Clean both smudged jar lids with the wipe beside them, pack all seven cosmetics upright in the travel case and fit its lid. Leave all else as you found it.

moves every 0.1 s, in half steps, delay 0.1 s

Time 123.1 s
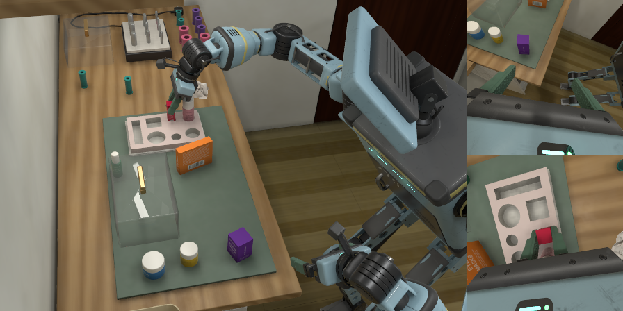C544 R461773577461592492476499597034e551730617 L556740420469565569592502539110e630753365

hold
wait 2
R500474500
R500446500
R502420495
R500404487500500500503
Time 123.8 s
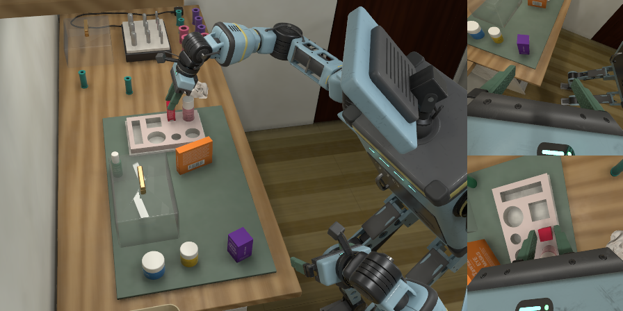C544 R461763577461592491477499597034e550729616 L556740420469565569592502539110e630753365

R501400469498498501500
R501408449499498503503e464486468 Le500502500
R502426427499498503500
R503444411499496503503
R504470397499496503500
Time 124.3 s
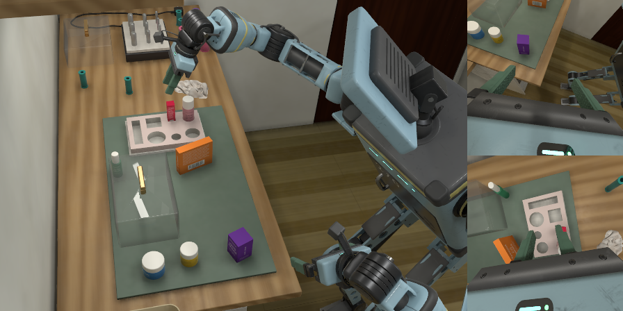C544 R461741562460591490474500597043e540726607 L556740420469565569592502539110e630753365

R503488391500496504504
R502502389500496504500
R502510389497494503503
R503512391497494503500
R503512391498496505504e469498446
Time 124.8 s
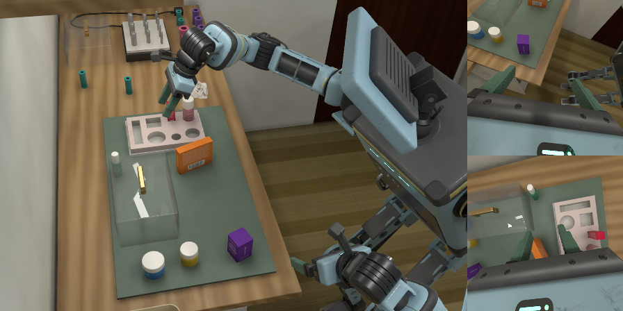C544 R461741532457589487470500596050e529727593 L556740420469565569592502539110e630753365

R504512388498496505500e467496438
R505512390497496503503e470500435
R503514391499496503500e469502428
R501510392498496505503e473498427
R503514391500496504500 Le499500498
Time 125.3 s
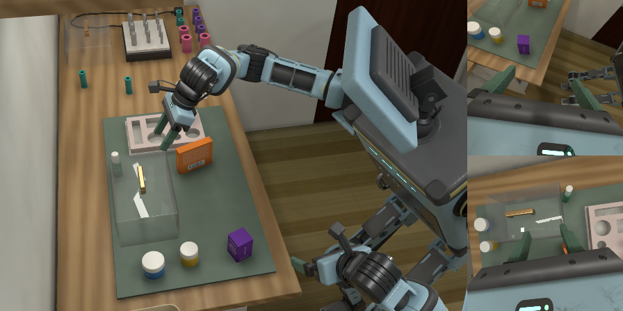C544 R461745503454587485467499594060e520726575 L556740420470565569592502539110e630754365

R504506388498494505504
R505510390497494503500
R503518391497496503503
R501512392498496505500
R503512391498496505504
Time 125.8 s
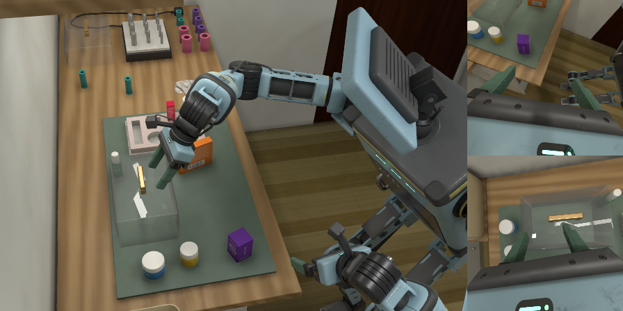C544 R462747473451585481463499593067e516725552 L556740420469565569592502539110e630752365

R505510390498496505500
R503514391498496505503
R502522394498496505500
R503538400497496503500
R503562420499496503500
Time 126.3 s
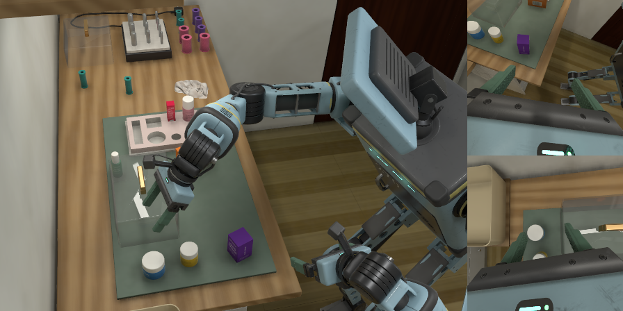C544 R462753445449583478460499592074e520726526 L556740420469565569592502539110e630752365

R502580442499498503500
R499578470
R499562489
R500534500
R501512502
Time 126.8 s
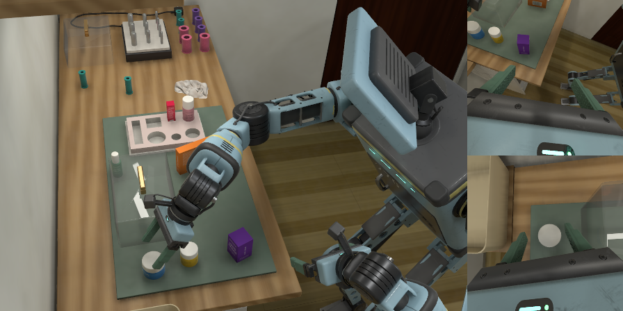C544 R462770436448582478459499591074e522734519 L556740420469565569592502539110e630752365

hold
hold
R497518503
R498536505
R498546505
